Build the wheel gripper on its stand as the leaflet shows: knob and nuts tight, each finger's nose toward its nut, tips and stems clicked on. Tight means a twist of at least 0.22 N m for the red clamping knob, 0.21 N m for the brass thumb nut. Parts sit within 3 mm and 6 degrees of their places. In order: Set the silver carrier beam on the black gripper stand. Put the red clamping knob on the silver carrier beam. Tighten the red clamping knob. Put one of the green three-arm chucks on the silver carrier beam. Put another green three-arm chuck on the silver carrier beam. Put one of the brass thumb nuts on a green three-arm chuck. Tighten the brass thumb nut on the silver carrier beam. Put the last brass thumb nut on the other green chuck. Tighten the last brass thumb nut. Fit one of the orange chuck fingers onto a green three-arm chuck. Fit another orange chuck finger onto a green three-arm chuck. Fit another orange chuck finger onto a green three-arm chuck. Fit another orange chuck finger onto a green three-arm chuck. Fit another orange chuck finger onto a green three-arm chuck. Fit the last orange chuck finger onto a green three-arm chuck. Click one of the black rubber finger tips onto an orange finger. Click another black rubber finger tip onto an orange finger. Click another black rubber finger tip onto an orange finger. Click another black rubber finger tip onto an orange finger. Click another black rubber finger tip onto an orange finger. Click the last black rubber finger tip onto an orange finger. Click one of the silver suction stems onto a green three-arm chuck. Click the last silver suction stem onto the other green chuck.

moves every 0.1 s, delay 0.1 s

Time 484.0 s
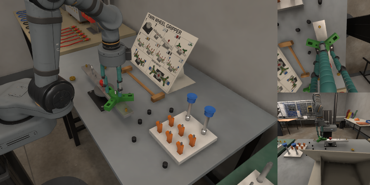C538 R471634427499600501457500410053e439529389

R492491556503493499500
R490499563504492499500
R489504564505491499500
R490507564506491498500
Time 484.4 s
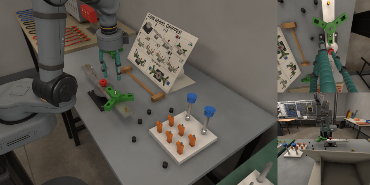C538 R468629449500600505466504406057e440530400

R491509564506491498500
R490510564506490498500
R490511565506490497500
R491510565506491497500
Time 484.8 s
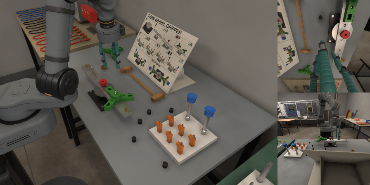C538 R463633477501599512480512403057e442534419

R491510564506491497500
R491510564506491497500
R490510564506491496500
R490510565507491496500e496525540
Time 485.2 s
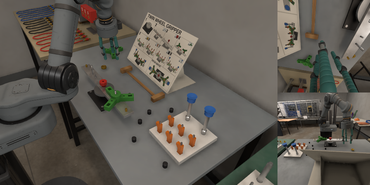C538 R459637505503598519494519402057e441541439

R491511565507491496500
R492511563506491496500
R492512563506491496500
R491514563506491496500
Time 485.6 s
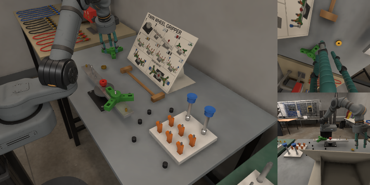C538 R455642533505596526509526404057e439553459

R493515554505494496500
R496514543504496497500
R499513528
R501511516
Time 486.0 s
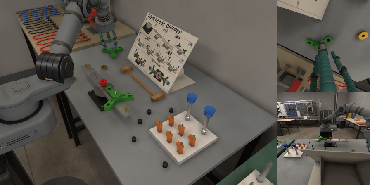C538 R452648556506595531519530407057e435567476

R502506507
hold
hold
hold
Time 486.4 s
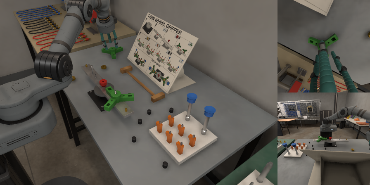C538 R452651560506594533520531407057e435571479

hold
R501505502
R502511503
R503519506
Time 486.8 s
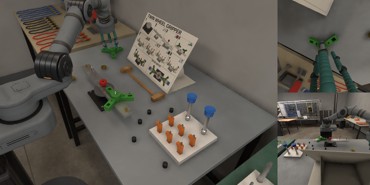C538 R452652560507594533520531407057e435571479

R503523508501501500500
R501519507
R500512505501500499473
hold
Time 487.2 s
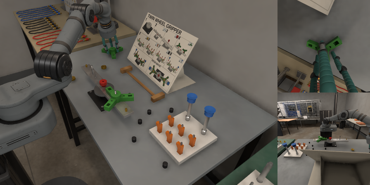C538 R453660563507594533519532407057e435577482

R501501500500500500500
hold
R501501499
hold
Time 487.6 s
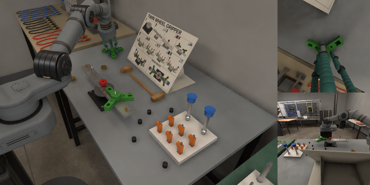C538 R453661564507594534520532407047e435578483

hold
hold
hold
R501496499
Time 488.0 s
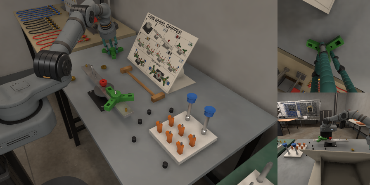C538 R453661564507594534519532407046e435578483

R500490497
R498480489500499500500
R495474477500497500500
R493471462500495500500
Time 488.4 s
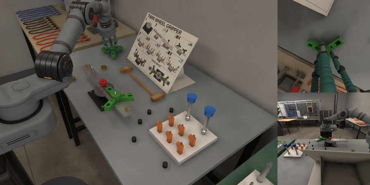C538 R453656560507594534521532407046e435574481

R492472451500494500500
R491474444499492501500
R490476442498491501500
R490477442498492501500
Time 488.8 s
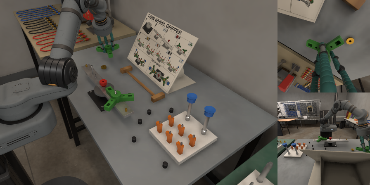C538 R449645539504594535530532410046e437556462

R490478442498492501500
R490479442498492501500
R490479442499492501500
R490480441499491500500
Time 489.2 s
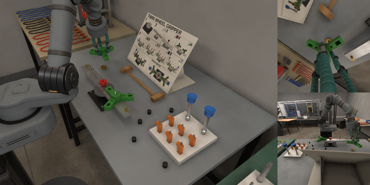C538 R445636514500594535540532414046e437542439

R490481441499491500500
R490482442499492501500
R491485445499493501500
R492490454499494501500
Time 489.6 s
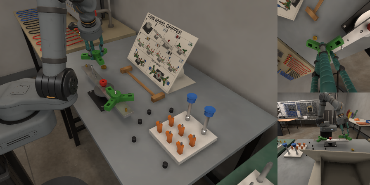C538 R441628488496594535551532420046e435532414

R493495465499496501500
R496502479
R499506490499499500500
hold
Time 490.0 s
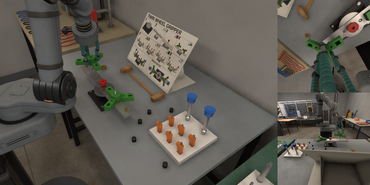C538 R438628475494594534554532422046e433529399

R500500500
hold
hold
hold
R499499500499500501500
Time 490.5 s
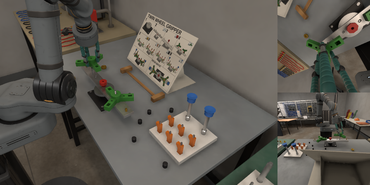C538 R438628475494594534554532422046e433529399

R497499501498499502500
R497501502
R499503501
R499504499
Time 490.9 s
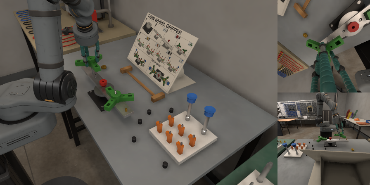C538 R438629475491594532555531422046e434529401

R500504499500500500500
R500504500
R500504500
R500504499
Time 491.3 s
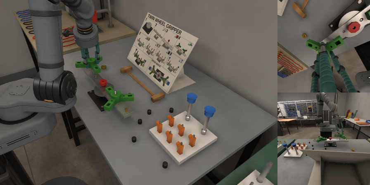C538 R438631475491594532554531422046e434530402

R500504499
R500504500
R500504500
R500504500
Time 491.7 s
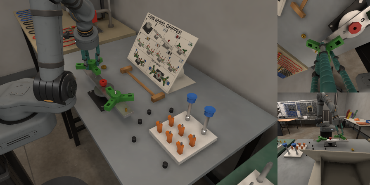C538 R438633475491594532555531422046e434530404

R500504499
R500505499
R500504499
R500504500
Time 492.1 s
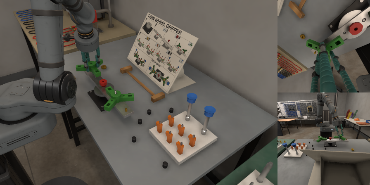C538 R437636475491594532554531422046e435531405

R500504500
R500504499
R500504499
R499504500
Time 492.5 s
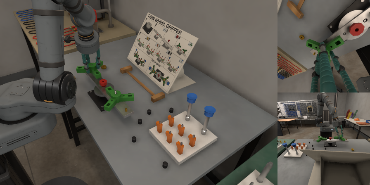C538 R438638475492594532555531422046e435531406

R499504500
R500504500
R500504499e501505500
R500504499
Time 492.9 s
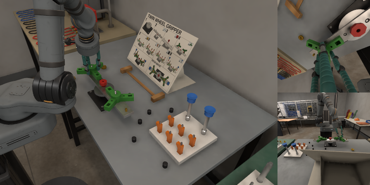C538 R437641475491594532554531422046e435532408

R500504499
R499504500
R500503500
R500502499
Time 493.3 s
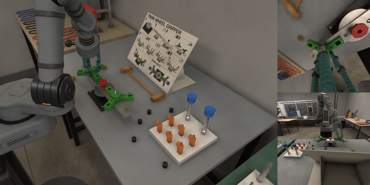C538 R437643475492594532555531422046e435533408

hold
R500499500500500500500
hold
hold
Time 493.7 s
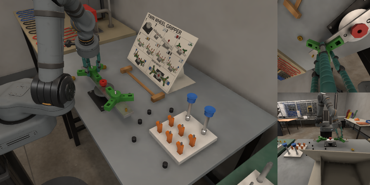C538 R437643475492594532555531422046e435533408

hold
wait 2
R500499500500500501514
R500500500500500501510
hold
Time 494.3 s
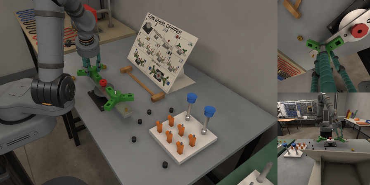C538 R437643475492594532555531422046e435533408

hold
hold
hold
hold
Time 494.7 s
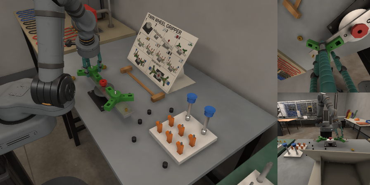C538 R438643475491594532554531422056e435533408

R500497498
R500493497
R501485494
R502476491
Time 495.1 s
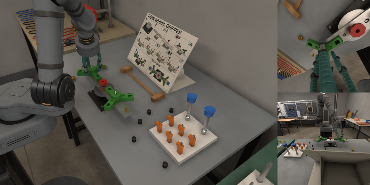C538 R437640474491594532554531422056e435533407

R497473493499498499500
R489475499498495498500
R478480508496488495500
R465484517495480492489
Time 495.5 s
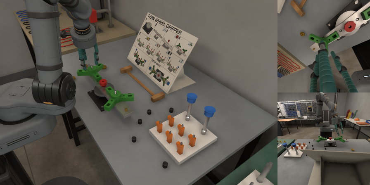C538 R435629472492595530559529425056e433530399

R456491523493475491500
R453499525492473492500
R458514523493472493500
R466531518493472494500
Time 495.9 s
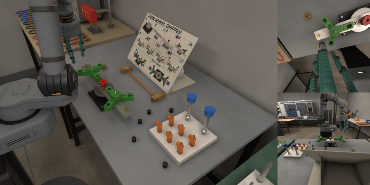C538 R416627482495598517586513451056e428530412

R475544512493471495500
R484552508493471495500
R492550504494475497500
R496542501495481498500
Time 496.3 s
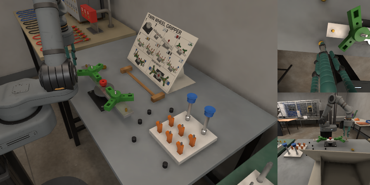C538 R407646487499600503600502491045e420537435

R499530500498488499500
R500519500500495500500
R501509499
R501503500
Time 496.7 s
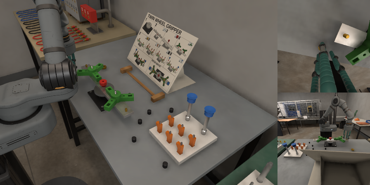C538 R406658487500600499600500506045e417544445

hold
R500500500
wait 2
R499501503
R498504506
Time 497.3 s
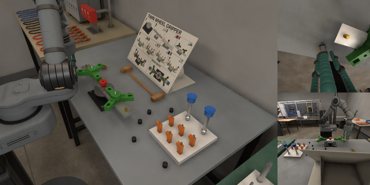C538 R406658487500600500600501506045e417544445

R498509506
R498512504
R499510502
R499507501500499500473
